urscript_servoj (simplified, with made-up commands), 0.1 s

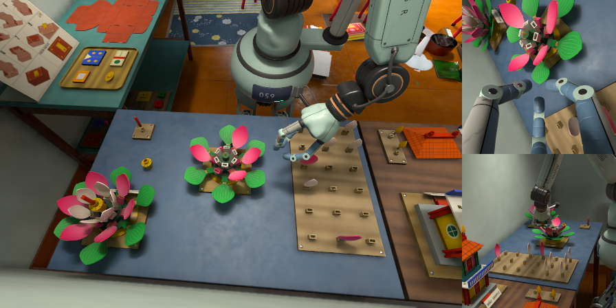R joints -25 23 128 -63 50 -25, 376 8 164, 20 -61 -76, -17 75 -64, 25, tips 0 -21 146, 18 10 146, -17 11 147. Torso joints 280. Base. Camera 687 -99 652, -50 -5 -86, -7 100 -1
servoj([-0.4373, 0.3937, 2.2318, -1.0974, 0.8726, -0.4402])
rq_move(210)
set_thumb([0.000, -0.021, 0.146])
set_index([0.018, 0.010, 0.146])
set_middle([-0.017, 0.011, 0.147])
set_torso([0.280])
set_base([0.000, 0.000, 0.0000])

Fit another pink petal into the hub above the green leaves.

servoj([-0.4415, 0.3869, 2.1686, -1.0334, 0.8394, -0.6665])
rq_move(211)
set_thumb([0.000, -0.020, 0.146])
set_index([0.018, 0.010, 0.147])
set_middle([-0.018, 0.011, 0.147])
